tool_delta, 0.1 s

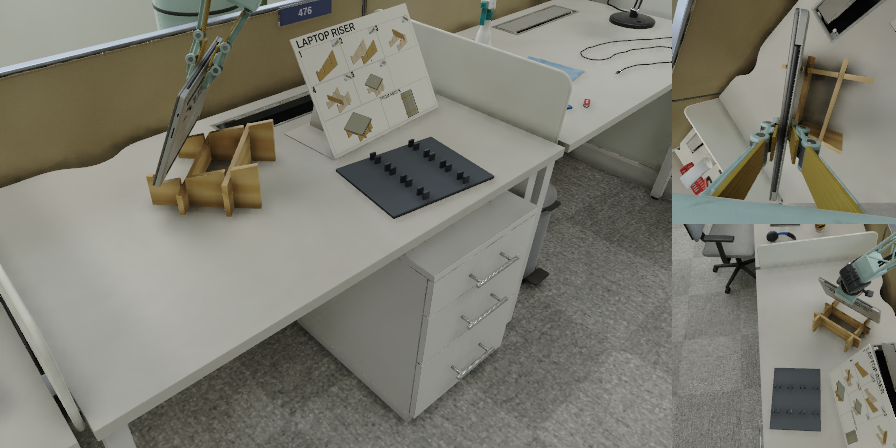R -278 457 1110, -43 88 -19, 90 42 -5, 17. Camera 718, 0 61 79, 100 0 0

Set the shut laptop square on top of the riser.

R498499497502500500483
